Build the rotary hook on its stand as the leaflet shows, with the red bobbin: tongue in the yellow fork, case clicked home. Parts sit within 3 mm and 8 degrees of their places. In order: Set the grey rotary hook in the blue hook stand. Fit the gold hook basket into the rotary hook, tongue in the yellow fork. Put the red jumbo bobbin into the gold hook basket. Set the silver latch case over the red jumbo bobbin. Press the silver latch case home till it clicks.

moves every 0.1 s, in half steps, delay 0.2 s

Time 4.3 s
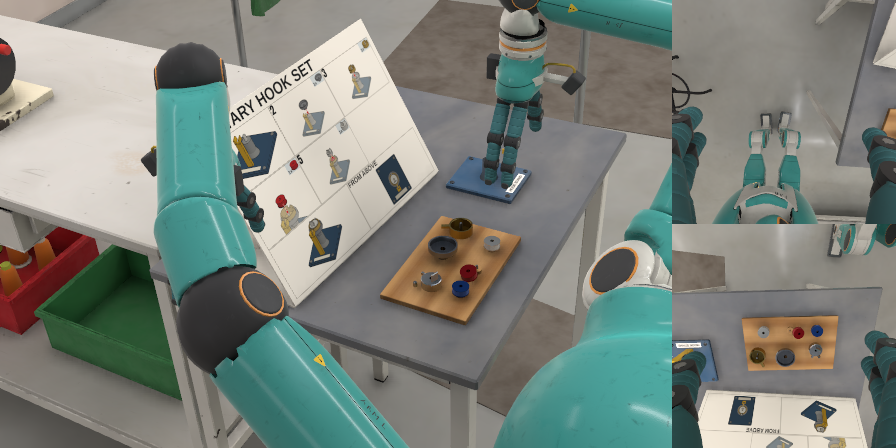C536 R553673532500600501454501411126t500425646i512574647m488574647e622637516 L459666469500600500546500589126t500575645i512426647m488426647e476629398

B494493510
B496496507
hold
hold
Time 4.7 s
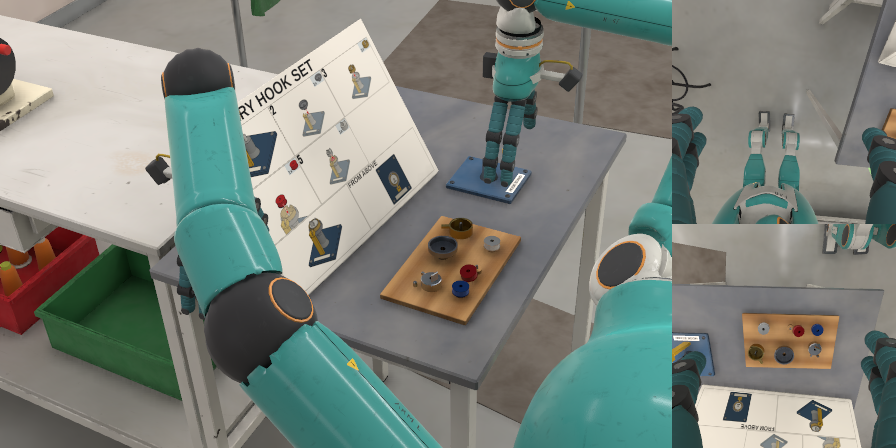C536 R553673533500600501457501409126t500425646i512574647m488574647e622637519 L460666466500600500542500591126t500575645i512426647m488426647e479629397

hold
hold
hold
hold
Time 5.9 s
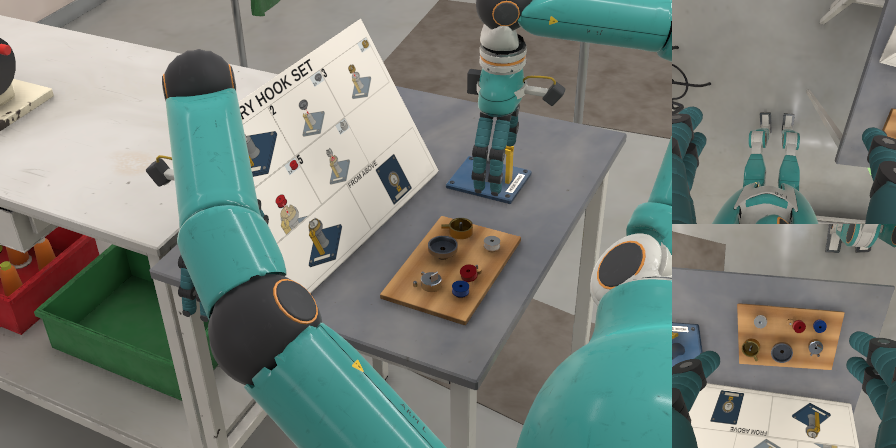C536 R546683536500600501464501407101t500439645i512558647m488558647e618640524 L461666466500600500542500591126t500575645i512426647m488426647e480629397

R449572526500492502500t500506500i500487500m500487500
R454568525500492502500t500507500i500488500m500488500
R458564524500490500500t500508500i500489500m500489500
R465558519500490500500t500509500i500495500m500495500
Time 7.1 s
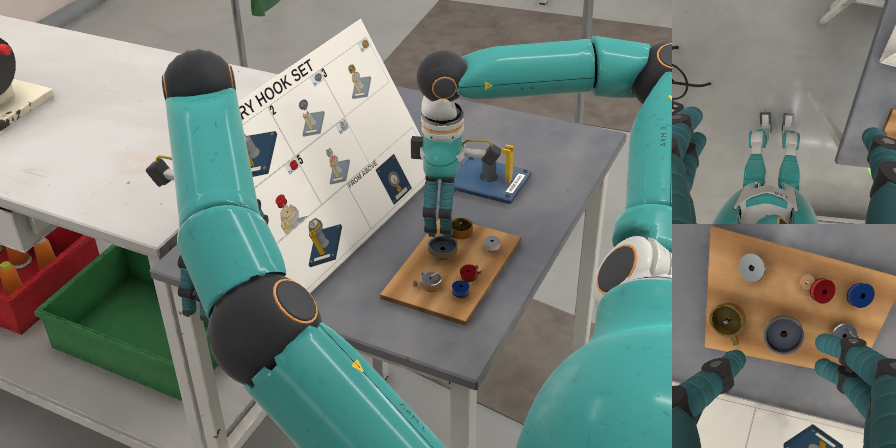C536 R529710546500600500476500403057t500461645i512535646m488535646e603654538 L460666466500600500542500591126t500575645i512426647m488426647e480629397

R500508500
R500520500
R502530500
R502534502
R502534502
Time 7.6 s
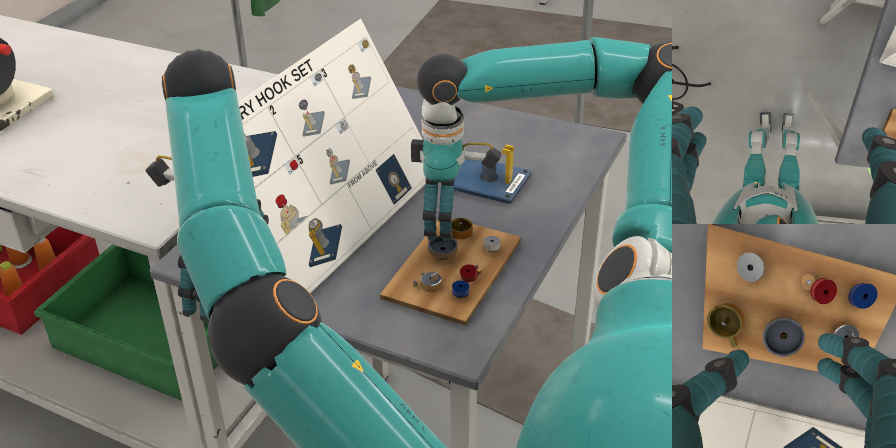C536 R529713546500600500476500403057t500462645i512536647m488536647e603654538 L460666466500600500542500591126t500575645i512426647m488426647e480629397

R500534500
R500530500
R500524500t500504500i500496500m500496500
R500514500t500512500i500488500m500488500
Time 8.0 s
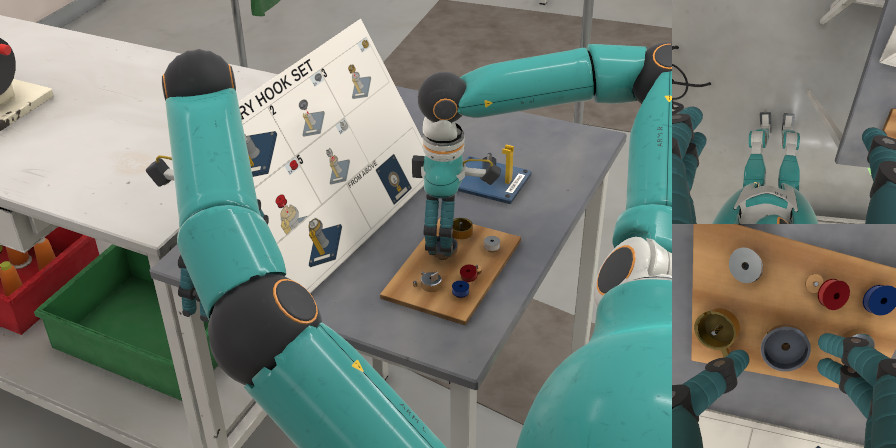C536 R529721546500600500477500403057t500462645i512536647m488536647e603655539 L460666466500600500542500591126t500575645i512426647m488426647e480629397

R500510500t500512500
Rt500508500i500493500m500493500
Rt500501499i500500499m500499499
Rt500505498i500497499m500496499
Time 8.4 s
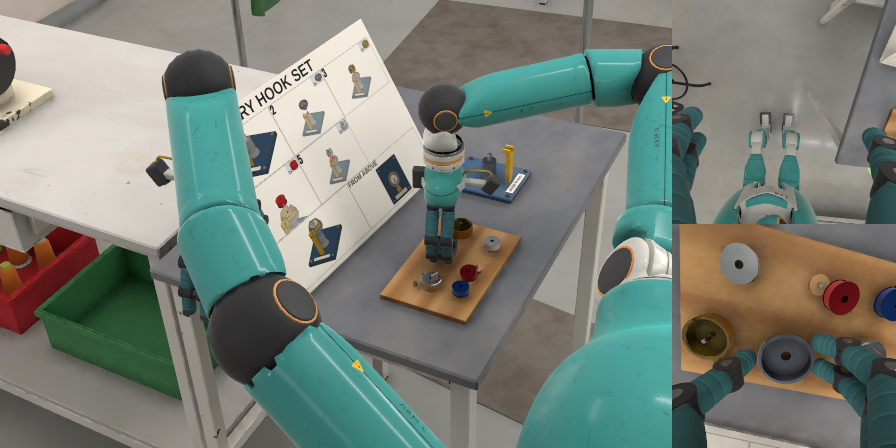C536 R529724546500600500477500403040t500471646i512527647m488528647e603655539 L460666466500600500542500591126t500575645i512426647m488426647e480629397

Rt500509497i500494498m500493498
hold
Rt500510498i500492498m500491498
R500498500
R500490500t500510498
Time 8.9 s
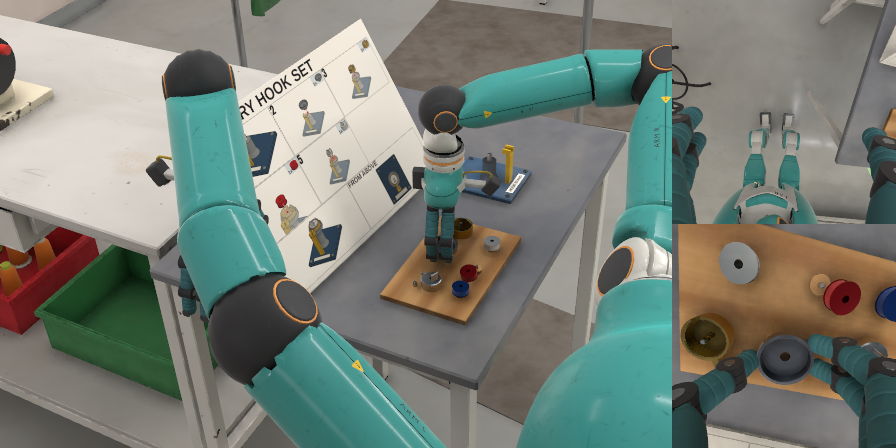C536 R529724546500600500477500403038t500472645i512527646m488528646e603655539 L460666466500600500542500591126t500575645i512426647m488426647e480629397

R500478502i500493499
R504470511
R511466525
R519462543500498500500
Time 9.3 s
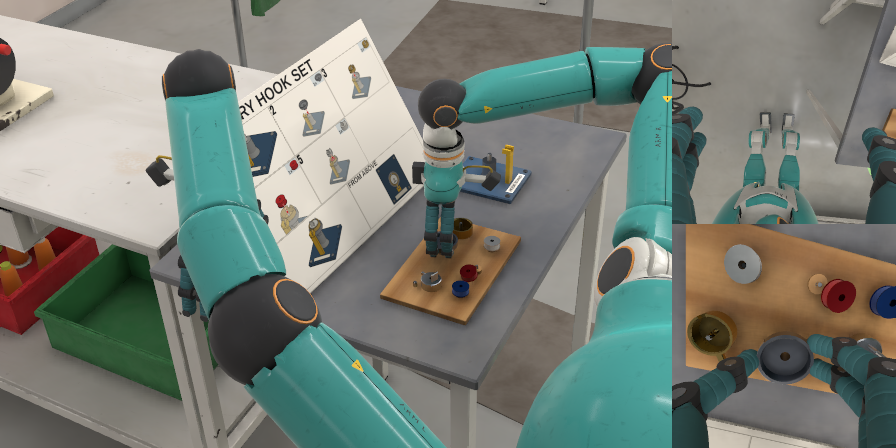C536 R529720547500600500477500403038t500472645i512527646m488527646e603654538 L460666466500600500542500591126t500575645i512426647m488426647e480629397

R528462559e515486489
R536462573500498500500
R538464582502498500500
R541466586502496498500
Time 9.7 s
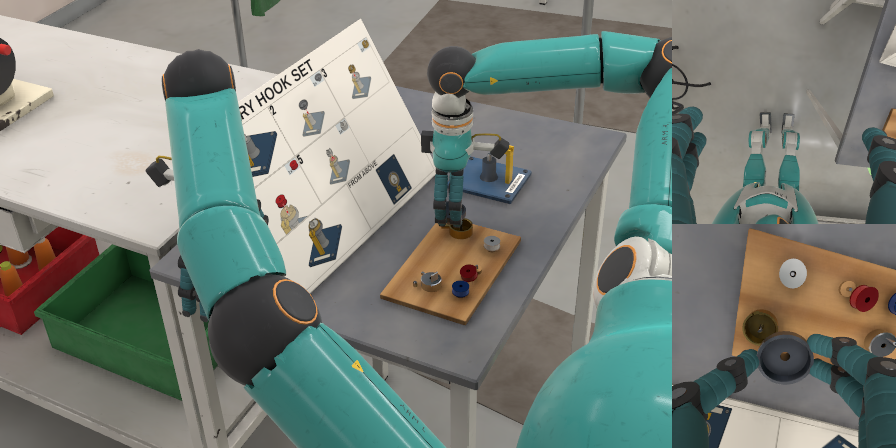C536 R534713557500600499478499403038t500472645i512527646m488527646e605651536 L460666466500600500542500591126t500575645i512426647m488426647e480629397

R543470587
R540476588500498500500
R542480589500498500500
R541488584502496498500
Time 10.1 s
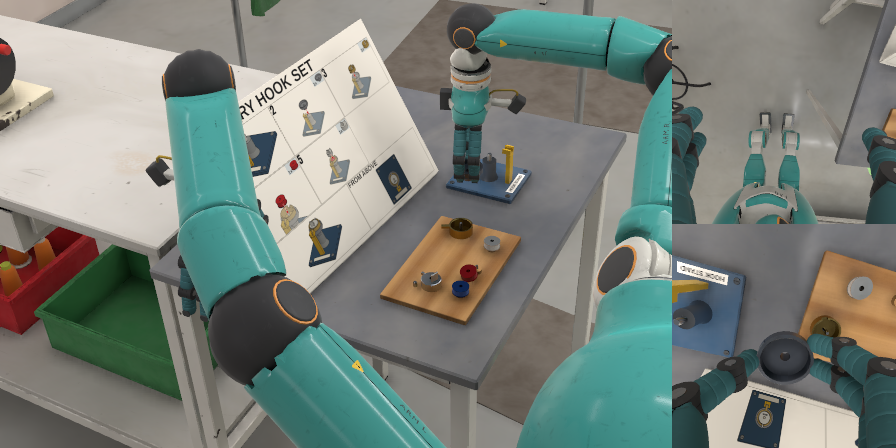C536 R543706576500600500480500402038t500472645i512527646m488527646e606650536 L460666466500600500542500591126t500575645i512426647m488426647e480629397

R536496579
R529508566502498500500
R522518550
R513522527
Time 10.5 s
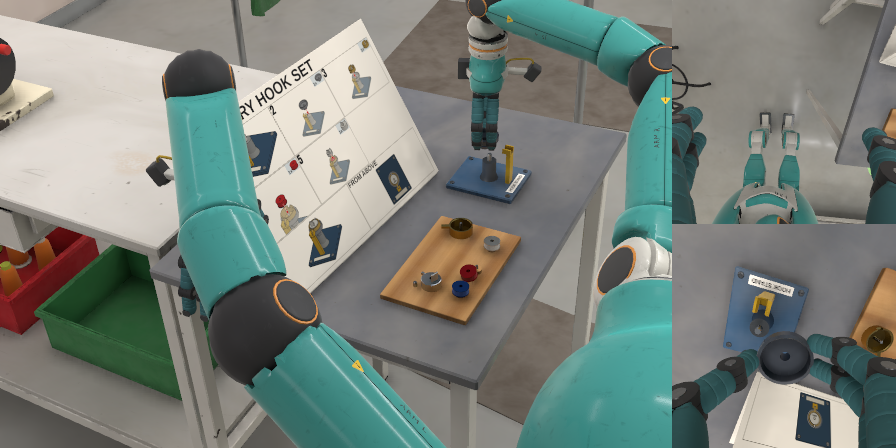C536 R552704595499600499482499402038t500472645i512527646m488527646e601657540 L460666466500600500542500591126t500575645i512426647m488426647e480629397

R506520511
R502512502
hold
hold
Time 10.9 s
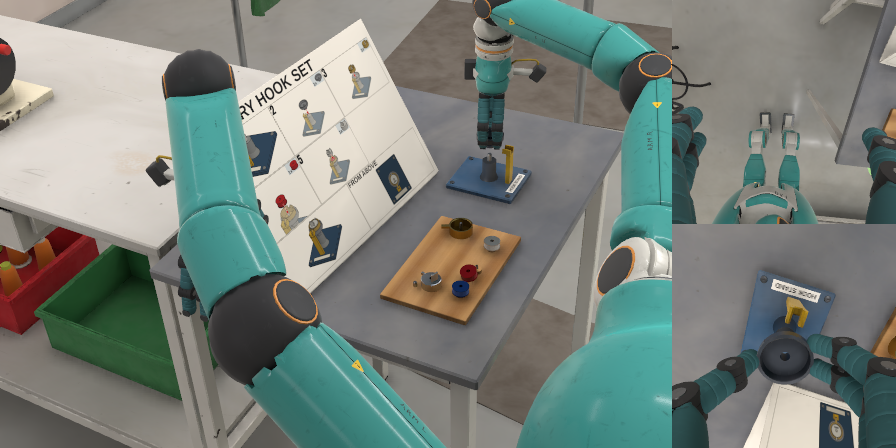C536 R554708599500600500482500402038t500472645i512527646m488527646e600659541 L460666466500600500542500591126t500575645i512426647m488426647e480629397

R500500500
R500502500
R500506500
R498506500
R498506500
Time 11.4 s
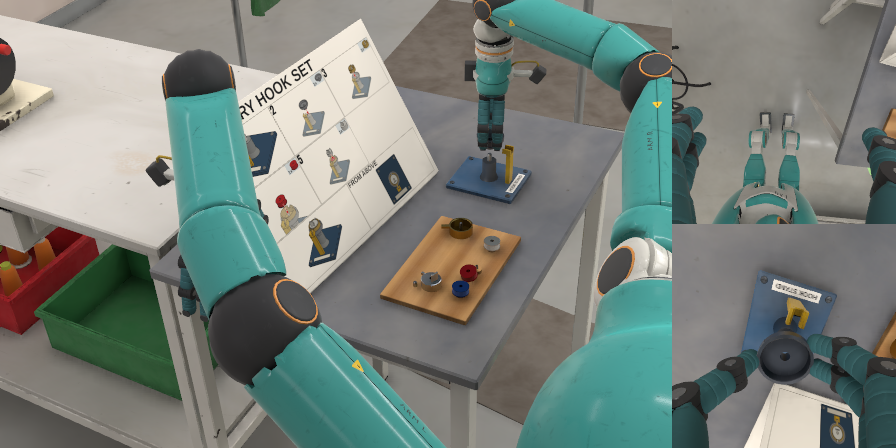C536 R554709599500600500482500402038t500472645i512527646m488527646e601659541 L460666466500600500542500591126t500575645i512426647m488426647e480629397

R500508498
R500510498
R500510500
R500512500
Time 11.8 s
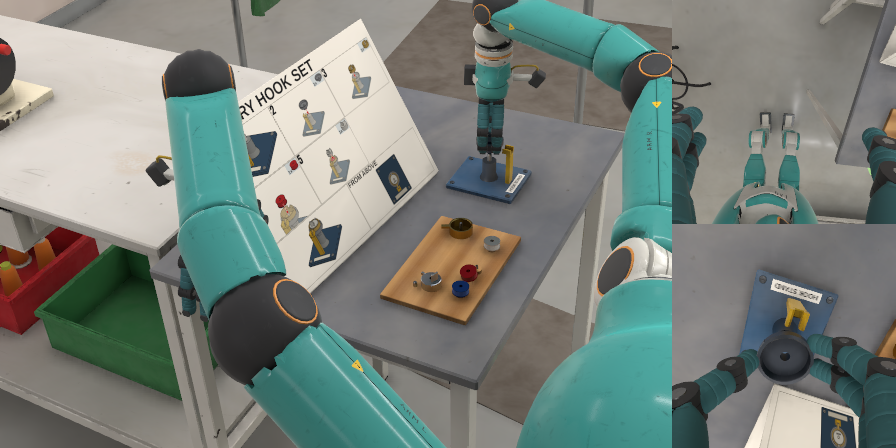C536 R554711598500600500482500402038t500472645i512527646m488527646e601659541 L460666466500600500542500591126t500575645i512426647m488426647e480629397

R500512500
R500510500
R500510500
R500510500
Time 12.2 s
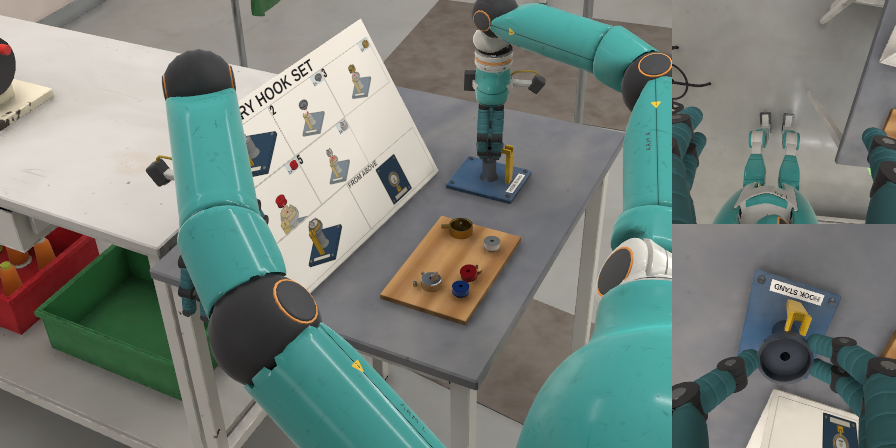C536 R554713598500600500482500402038t500472645i512527646m488527646e601659541 L460666466500600500542500591126t500575645i512426647m488426647e480629397

R500510500
R500510500
R502506500
R500500500
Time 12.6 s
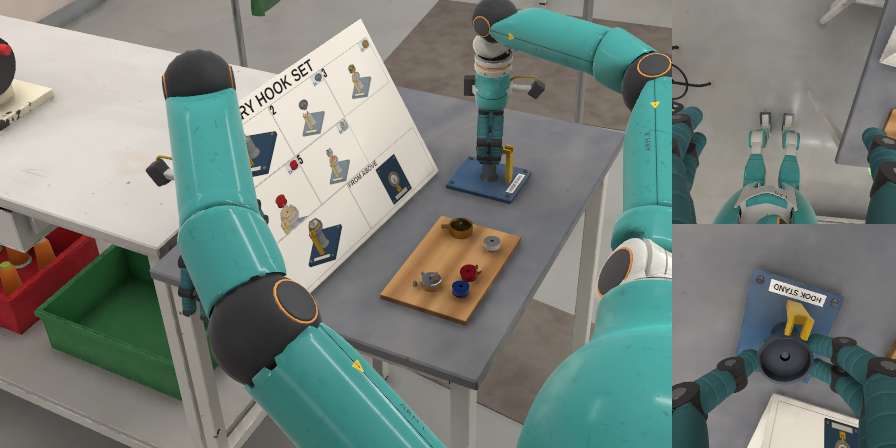C536 R554715598500600500482500402038t500472645i512527646m488527646e601659541 L460666466500600500542500591126t500575645i512426647m488426647e480629397

hold
hold
hold
hold
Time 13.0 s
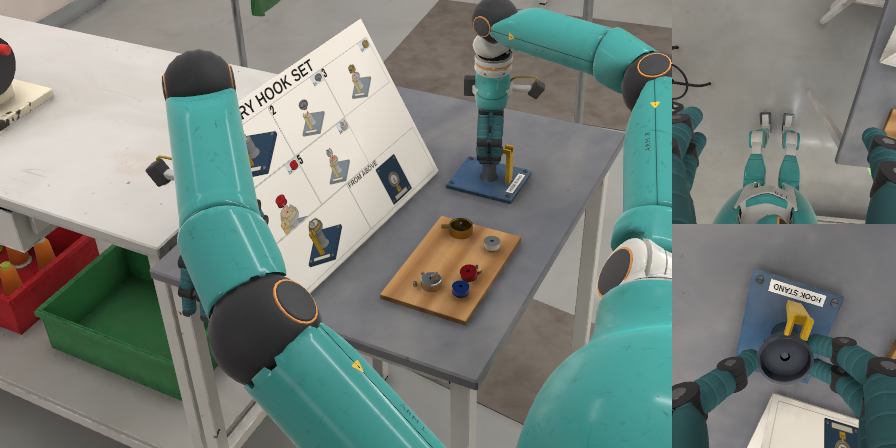C536 R554715598500600500482500402038t500472645i512527646m488527646e601659541 L460666466500600500542500591126t500575645i512426647m488426647e480629397

hold
Rt500507499i500495499m500494499
Rt500502500i500498500m500498500
R502500500t500499500i500501500m500501500
Rt500498500i500503500m500502500
Rt500497500i500504500m500504500
Rt500497500
hold
Ri500502500
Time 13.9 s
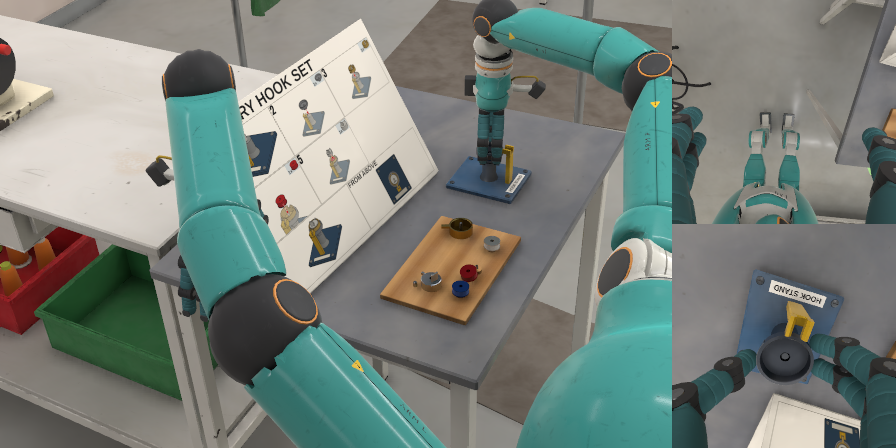C536 R554715598500600500482500402046t500468645i512531647m488531646e601659541 L460666466500600500542500591126t500575645i512426647m488426647e480629397

Rt500496500i500505500m500504500
R500496500t500495500i500506500m500505500
R498492500
R498484498500498500500
R496476491500496500500i500501500
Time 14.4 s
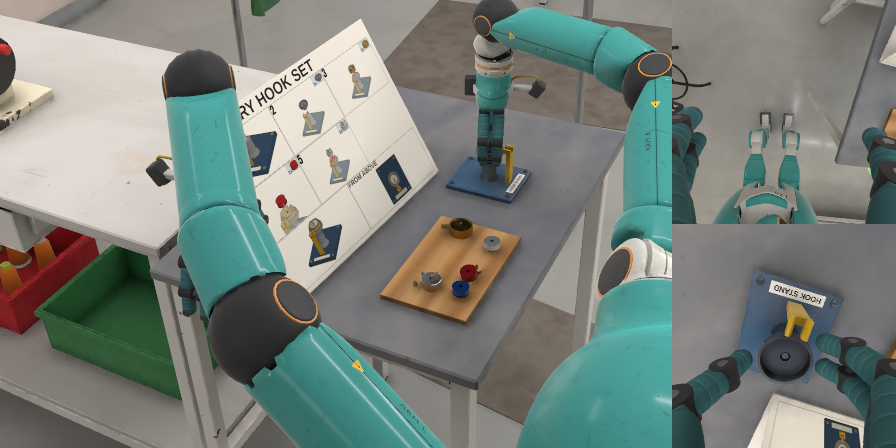C536 R554714598500600500482500402055t500463645i512535646m488535646e601659541 L460666466500600500542500591126t500575645i512426647m488426647e480629397

R489470475500494500500
R481472457500490500500t500504500i500496500m500496500
R473482437498486500500t500503500i500498500m500498500
R468496422498484500500t500507499i500495499m500495499
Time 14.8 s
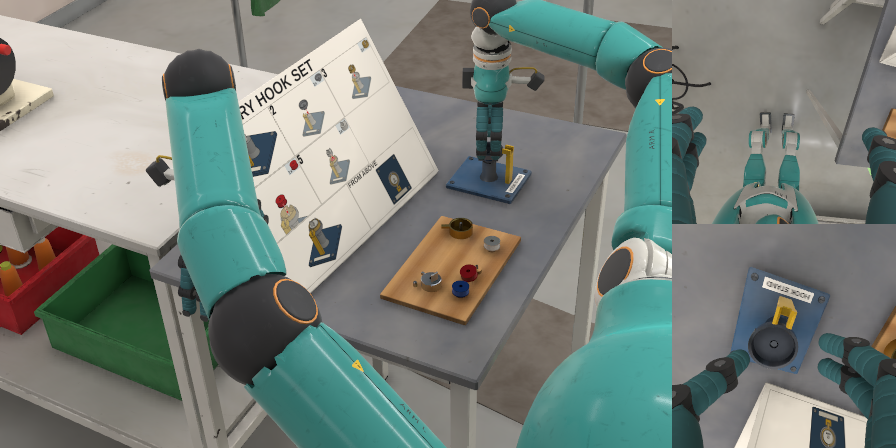C536 R552709595500600500486500401056t500463645i512536646m488536646e602657540 L460666466500600500542500591126t500575645i512426647m488426647e480629397

R465508417500482500500t500502500i500499500m500499500
R465516415500482500500t500505500i500495500m500496500
R466522419498482500500t500500501i500501501m500501501
R468526428498482502500t500499500i500499500m500499500
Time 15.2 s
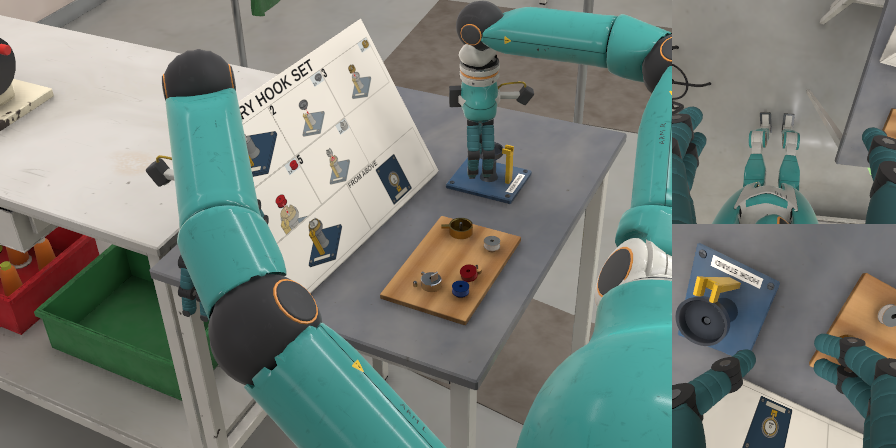C536 R544710576501600501500501400048t500468645i512533646m488533646e607648535 L460666466500600500542500591126t500575645i512426647m488426647e480629397

R474526441498484502500t500498500
R481522455498488500500
R487518473498492500500
R493516484
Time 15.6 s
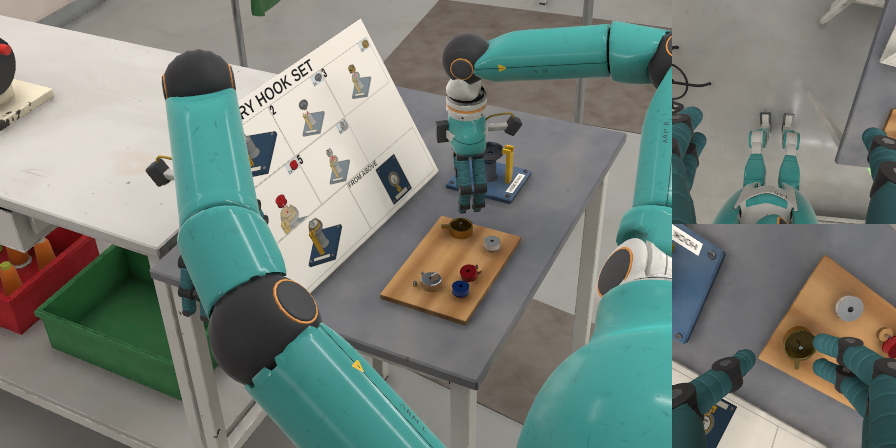C536 R539715562501600500512500401047t500467645i512531646m488532646e607647534 L460666466500600500542500591126t500575645i512426647m488426647e480629397

R497510493500498502500
hold
hold
hold
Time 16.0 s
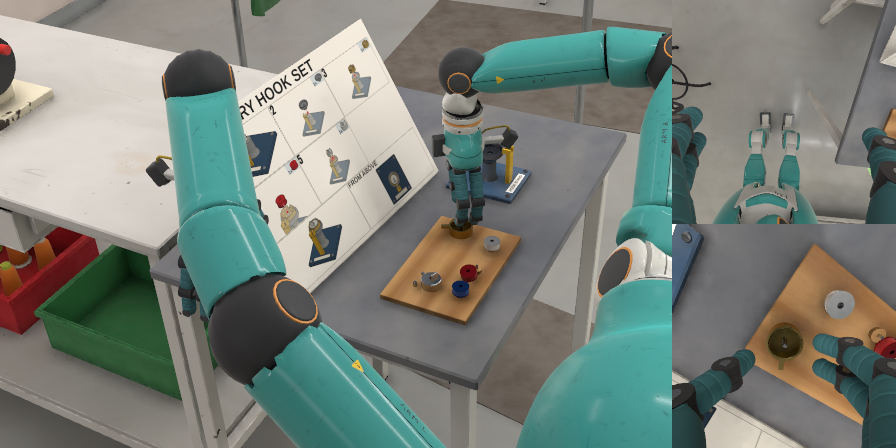C536 R538717560500600500514500401047t500467645i512531646m488532646e607648534 L460666466500600500542500591126t500575645i512426647m488426647e480629397

R500508502500498500500
R500518502500494500500
R500524502500494500500
R500526502500494500500
R500524500
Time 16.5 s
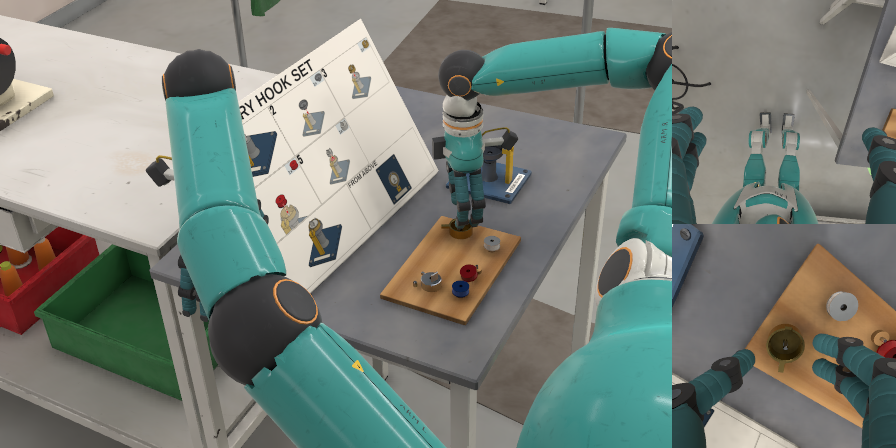C536 R538719560500600500516500401047t500467645i512531646m488531646e606648535 L460666466500600500542500591126t500575645i512426647m488426647e480629397

R500520500t500504500i500496500m500496500
R500512500t500512500i500489500m500489500
R500508500i500489500m500489500
Rt500502500i500499500m500499500
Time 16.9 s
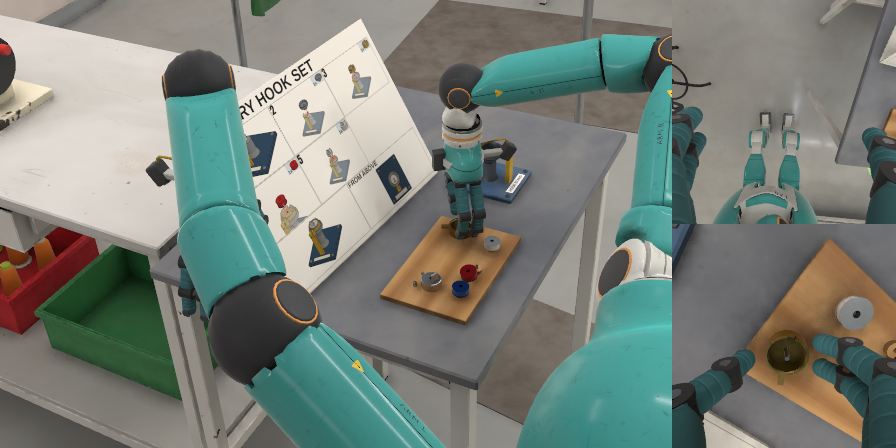C536 R538724561500600500519500402044t500469645i512530646m488530646e606649535 L460666466500600500542500591126t500575645i512426647m488426647e480629397

Rt500503499i500499500m500498500
Rt500507497i500496498m500495498
Rt500510497i500493498m500493498
Rt500508497m500493498
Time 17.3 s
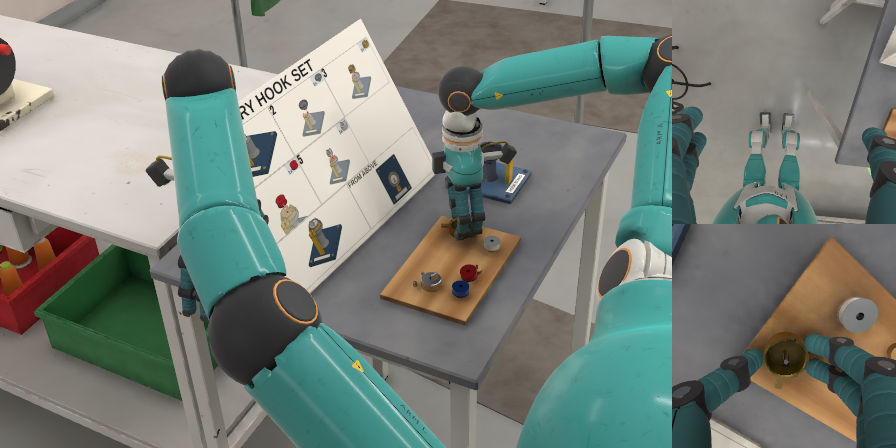C536 R538725561500600500518500402032t500475645i512524646m488525647e606650536 L460666466500600500542500591126t500575645i512426647m488426647e480629397

Rt500509498i500493499m500492499
R500498500
R500488500t500508498m500492498
R500480500500498500500
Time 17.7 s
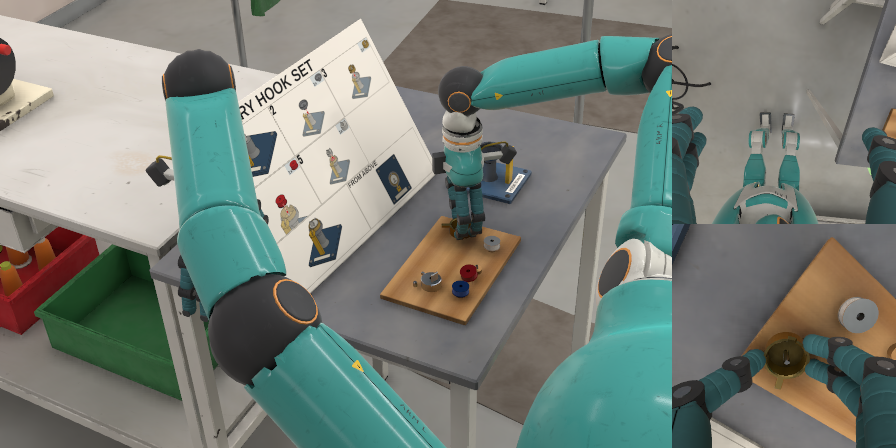C536 R538725561500600500519500402030t500476645i512523646m488524647e606650536 L460666466500600500542500591126t500575645i512426647m488426647e480629397

R500478502500488500500
R501480504500474500500e506506501
R504480511500458500500
R506478518500446500500
